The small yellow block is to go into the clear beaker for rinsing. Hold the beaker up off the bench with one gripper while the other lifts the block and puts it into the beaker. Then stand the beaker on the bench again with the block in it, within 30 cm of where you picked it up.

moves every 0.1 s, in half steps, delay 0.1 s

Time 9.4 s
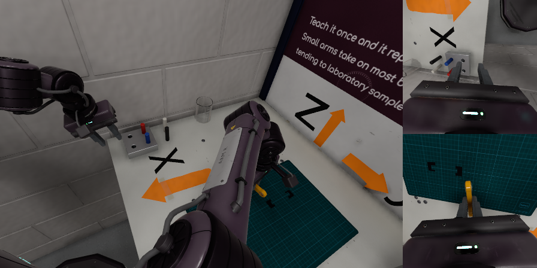C546 R551634325514599502427512433010e505556256 L443616345520596518411525462039e353544308

R443498512496464502500 L507502483502484489500
R442496514497464501500 L505502482501484491500
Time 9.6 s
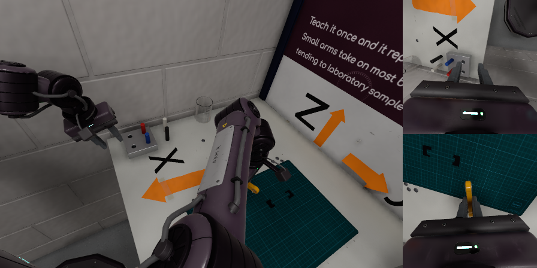C546 R545634326513599502437510423010e505557255 L444616344523595519415529456039e352545309

R442498514497464501500e497498505 L507502483500484490500
R443500512496464502500e503504507 L507502483500482490500
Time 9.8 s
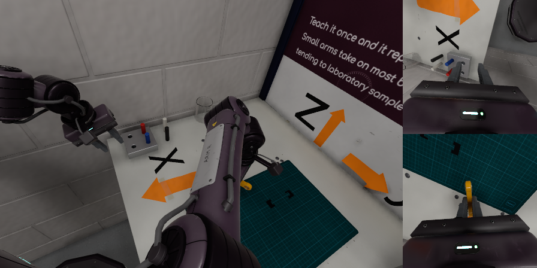C546 R539634328512599503448509415010e504555254 L445616342525595522419532451039e351545310

R445500513496462502500e499500509 L507502483500482490500
R443500512496462502500 L509500484500484490500
